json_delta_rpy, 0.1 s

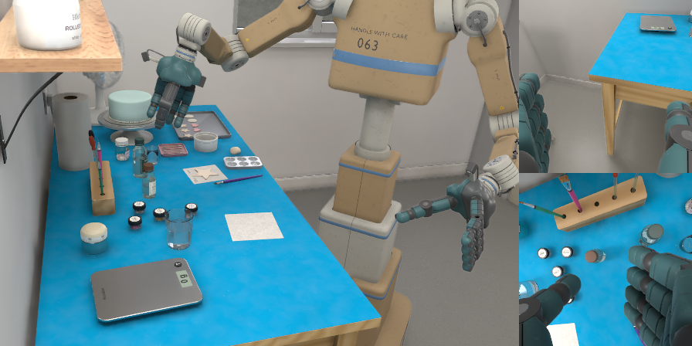R 546 -506 234, 29 -20 -94, -87 -46 -17, 60, tips 0 -47 181, 43 39 184, 14 39 184, -14 39 184, -43 39 184. L 548 296 114, 82 -42 -40, -47 -88 -3, 156, tips 0 97 180, 43 -93 183, 14 -93 183, -14 -93 183, -43 -93 183. Camera 1689 342 730, -82 -38 -42, -45 89 7

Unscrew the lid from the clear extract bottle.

{"right": {"position": {"x": 8.4, "y": -0.1, "z": -2.3}, "rotation": {"roll": 2.0, "pitch": 1.9, "yaw": -1.7}, "grip": 0.34, "thumb": {"thumb_x": 0.0, "thumb_y": -3.2, "thumb_z": 2.0}, "index": {"index_x": 0.0, "index_y": 4.1, "index_z": 1.0}, "middle": {"middle_x": 0.0, "middle_y": 4.1, "middle_z": 1.0}, "ring": {"ring_x": 0.0, "ring_y": 4.1, "ring_z": 1.0}, "little": {"little_x": 0.0, "little_y": 4.1, "little_z": 1.0}}}
